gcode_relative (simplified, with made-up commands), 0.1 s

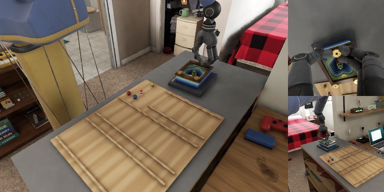R 849 195 943, 1 0 -100, 82 -57 0, 12, tips 0 -19 158, 15 15 159, -15 15 160. Camera 953 -728 1438, -35 69 -63, 91 42 -4

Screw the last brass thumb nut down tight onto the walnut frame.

G91 G1 X-0.2 Y0.2 Z-1.1 A0.0 B0.0 C0.0 S0.0
